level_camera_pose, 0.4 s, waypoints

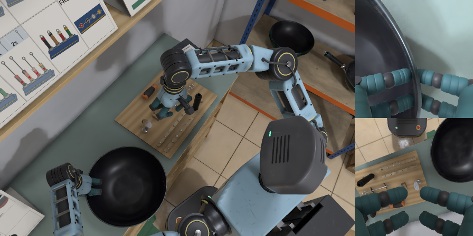R 40 720 404, 0 100 0, -80 0 -60, 13, tips 19 -15 109, 19 15 109, -19 15 109, -19 -15 109. L -248 1025 206, 18 98 1, -98 18 -7, 1, tips 19 8 109, 19 -10 109, -19 -7 108, -19 10 109. Base. Camera 1090, 8 88 46, 100 -9 0
R510680351500600500420500440013t500500500i500500500m500500500r500500500 L438756301518598501402518493001t500500500i500500500m500500500r500500500 B500500500

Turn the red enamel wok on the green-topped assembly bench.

L438756301517598501402518493030t500516499i500487500m500484500r500513500
